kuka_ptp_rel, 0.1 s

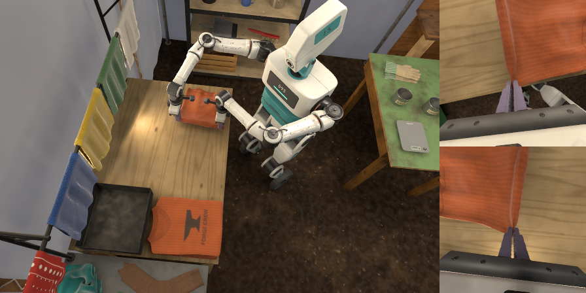R joints 101 39 -113 70 -76 80 -106, 567 -304 904, -1 -1 -100, 72 69 -1, 6. L joints 85 -11 -87 73 -95 93 38, 401 -131 902, -1 0 -100, -72 -69 0, 6. Torso joints 350. Base. Camera 972 498 2304, -31 -33 -89, -80 60 6

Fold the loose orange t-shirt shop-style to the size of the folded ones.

R: PTP_REL {A1 1.15, A2 0.52, A3 0.37, A4 0.77, A5 -0.12, A6 0.73, A7 0.30}
R: GRIP(4.1)
L: PTP_REL {A1 1.37, A2 -0.40, A3 0.65, A4 -0.28, A5 0.62, A6 1.25, A7 -0.34}
L: GRIP(4.1)
